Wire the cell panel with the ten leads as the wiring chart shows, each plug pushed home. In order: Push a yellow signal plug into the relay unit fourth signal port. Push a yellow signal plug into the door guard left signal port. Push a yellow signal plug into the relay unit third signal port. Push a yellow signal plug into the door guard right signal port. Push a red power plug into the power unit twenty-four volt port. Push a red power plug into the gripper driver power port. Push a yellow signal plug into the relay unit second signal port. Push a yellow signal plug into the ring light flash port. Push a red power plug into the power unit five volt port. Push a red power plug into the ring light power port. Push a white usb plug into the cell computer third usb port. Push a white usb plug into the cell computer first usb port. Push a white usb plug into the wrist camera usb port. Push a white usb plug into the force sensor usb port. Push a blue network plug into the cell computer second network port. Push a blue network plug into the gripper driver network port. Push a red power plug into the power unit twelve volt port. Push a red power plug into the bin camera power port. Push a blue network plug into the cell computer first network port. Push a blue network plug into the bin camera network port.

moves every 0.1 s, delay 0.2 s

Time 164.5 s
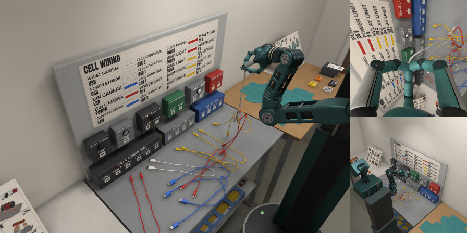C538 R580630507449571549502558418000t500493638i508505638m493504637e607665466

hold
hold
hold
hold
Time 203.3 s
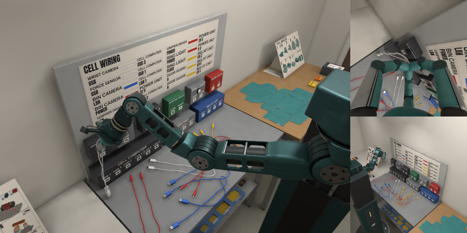C538 R434659416450572548535466587000t500493638i508504638m494504638e523644384

R513511501497500497500
R514511500498500498500
R514516493497500497500
R514520486496500496500
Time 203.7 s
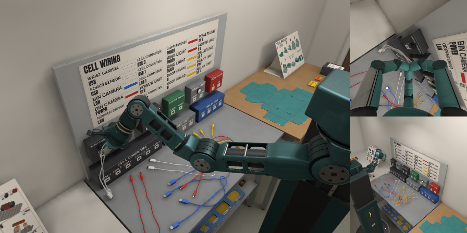C538 R439665417453576545535468588000t500494638i507504638m494504638e525648385

R516525481495500495500
R519529478494500494500
R520530477494500493500i481489483
R520530477494500493500
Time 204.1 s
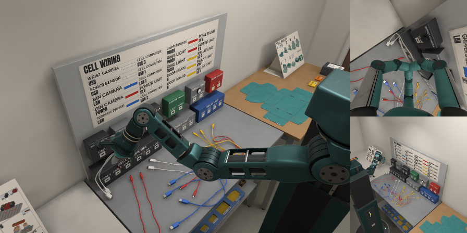C538 R446675410458581540532472590000t500494638i507504637m494504638e528656384

R520530477493500494500
R520530477493500494500t500514487
R519530477494500493500
R519530477494500493500
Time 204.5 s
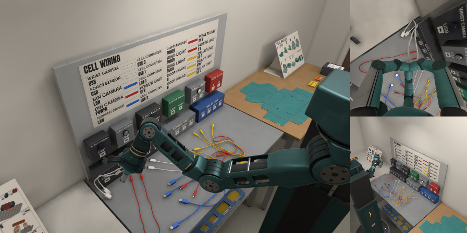C538 R456688400466589532530478593000t500494638i507504637m494504638e533666380

R520530477493500494500
R520530478493500494500
R519530478494500494500
R519531477494500494500
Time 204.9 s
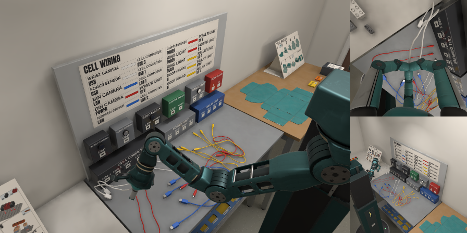C538 R465702390475594524528483595000t500494638i507504637m494504638e538675376

R520531477494500494500
R520530478494500494500
R520530477493500493500
R519530477493500493500
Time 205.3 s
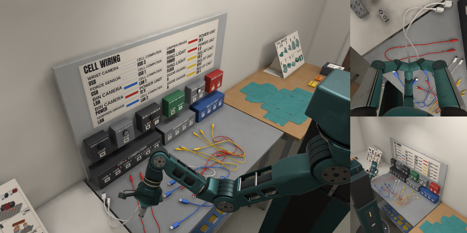C538 R474715380484598515527489596000t500494638i507504637m494504638e545683372

R520531478494500494500
R519530478494500494500
R519530477494500495500
R519529478495500496500
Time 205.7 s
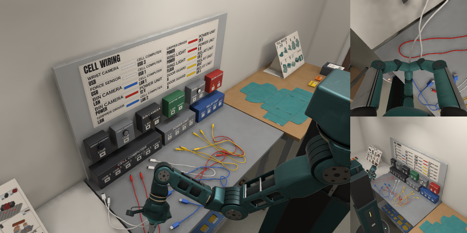C538 R483729370494600506526496596000t500494638i507504637m493504638e551689368

R516524482497500497500
R512518486t500513488i482489484
R507510492t500503498i492495496m509495494
Rt500481510i516509511m485509510
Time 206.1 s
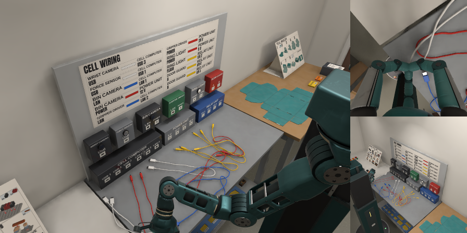C538 R491740361500600500526500597000t500494638i506504637m494504638e558694365

Rt500462514i534520515m467519513
Rt500462512i535520513m467519511
Rt500474505i525515506m474515506
hold
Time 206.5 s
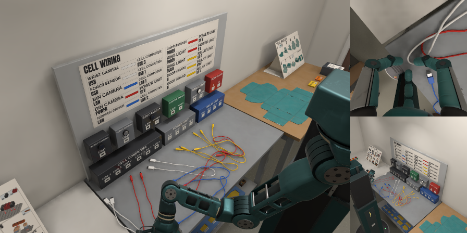C538 R492742360500600500526500597044t500468650i526515650m475515649e560695364

hold
hold
Rt500499500
Rt500498500
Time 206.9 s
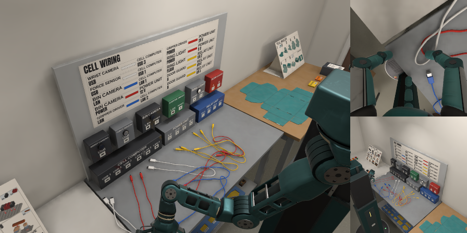C538 R492742360500600500526500597083t500451653i543525653m457525653e560695364

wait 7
R500499500
R498495502
R496488504
R496476504
R498469502
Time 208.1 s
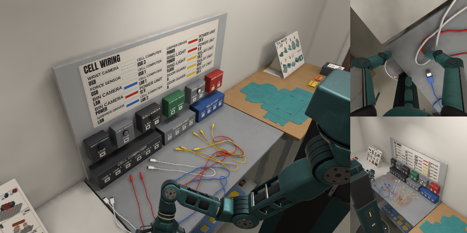C538 R492741360500600500526500597084t500449653i543525653m456525653e560695364

R500478501
hold
hold
hold
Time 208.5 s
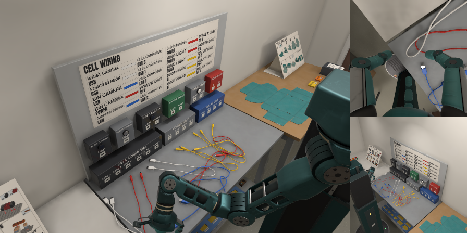C538 R490730362500600500526500597084t500449653i544525653m456525653e557693365

R500485499
R500471499
R500474500
R500485500
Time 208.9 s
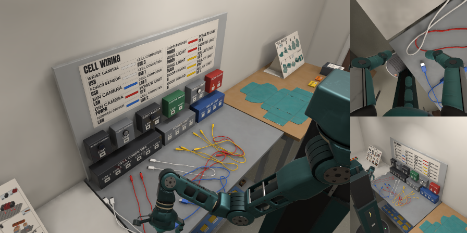C538 R490726361500600500526500597084t500449653i544525653m456525653e556692365

R500493500
hold
R500500500
Rt500503500i498499500m502499500
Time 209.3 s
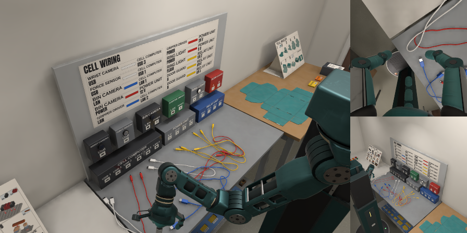C538 R491720361500600500526500597084t500449653i544525653m456525653e554691366

Rt500508497i493496497m507496497
Rt500512492i490494492m510494492
Rt500512489i490494489m510494489
Rt500512487i490494487m511494487
Rt500511491i490494491m510494491
Ri490494495m510494495
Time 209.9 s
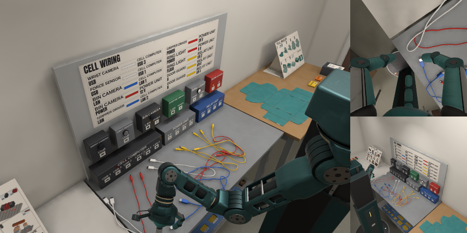C538 R490720361500600500526500597060t500462645i533519645m467519645e553690366

Ri491495499m508495499
Rt500502500i495497500
Rt500503500i495497500m505497500
Rt500505500
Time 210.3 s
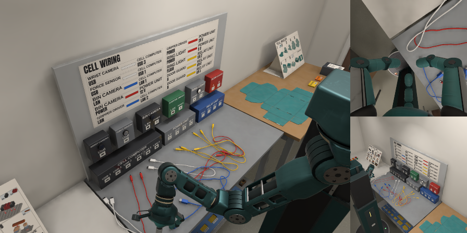C538 R490720361500600500526500597035t500472637i522513637m478513637e553690366

Rt500505500
Rt500504500
Rt500500499i498499498m502499498
Rt500502498i495497497m505497497
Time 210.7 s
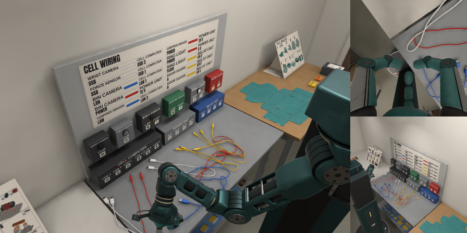C538 R490720361500600500526500597025t500477637i517510637m483510637e553690366

Rt500502500i501500500m499500500
hold
hold
hold
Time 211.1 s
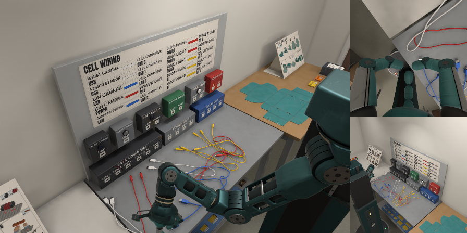C538 R490720361500600500526500597019t500479635i514508635m486508635e553691366

hold
R500494500499501501500
R500486500498503504500
R501475500497505507500
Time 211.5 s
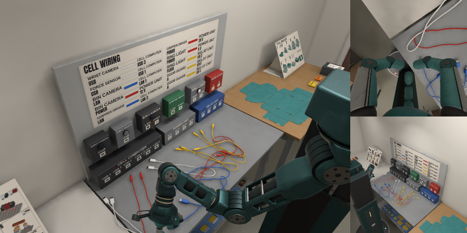C538 R491720361500600500526500597023t500480636i517510636m483510636e553691366

R502467500496506509500
R501459501495507510500
R501455501493507510500
R501457501492505508500
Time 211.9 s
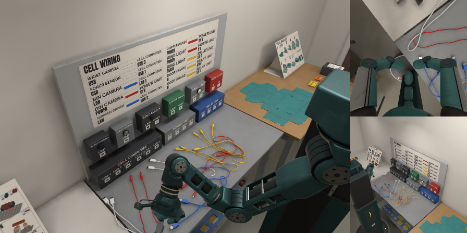C538 R491708361488599495533508594023t500480636i517510636m483510636e555691367

R500463501493503506500
R500474501496501503500
R500484500
R500493499
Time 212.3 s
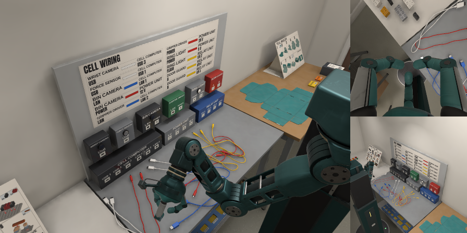C538 R490690362476596486537522590023t500480636i517510636m483510636e552689371

hold
hold
hold
B498500500
B491500500
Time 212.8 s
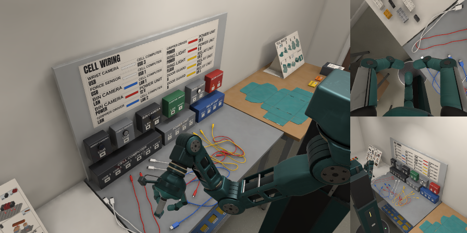C538 R490687361477596486537522590023t500480636i517510636m483510636e550687372

B481500500
B470500500
B461500501
B453500501
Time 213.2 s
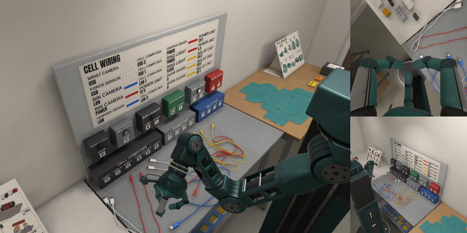C538 R492688364477596486537522590023t500480636i517510636m483510636e553687375

B446500501
B440500501
B436500501
B434500501
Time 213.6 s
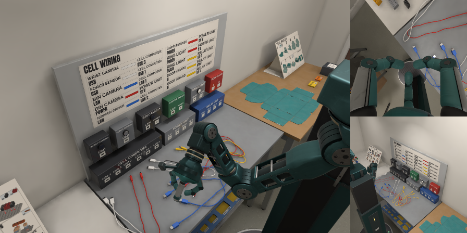C538 R507687378477596486537522590023t500480636i517510636m483510636e567687390

B433500501
B433500501
B435500500
B439500500
